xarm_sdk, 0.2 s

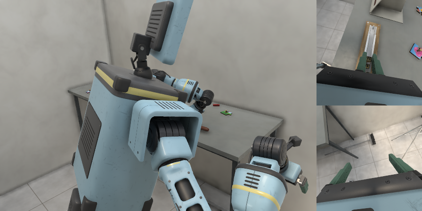R 399 -390 172, 58 16 -79, 27 -96 0, 110. L 511 401 68, -23 64 -73, 94 34 0, 16. Base. Camera -200 -825 701, 36 86 -36, 91 -41 -6
right.set_servo_cartesian([399.0, -390.1, 171.9, -179.9, -37.4, 15.4])
right.set_gripper_position(850)
left.set_servo_cartesian([511.3, 401.4, 67.8, 179.8, -42.7, 110.0])
left.set_gripper_position(124)
base.move(0.0, 0.0, 0.0)

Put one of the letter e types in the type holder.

left.set_servo_cartesian([512.1, 400.2, 64.8, 179.8, -42.7, 110.0])
left.set_gripper_position(63)
base.move(0.1, 0.1, 0.0)
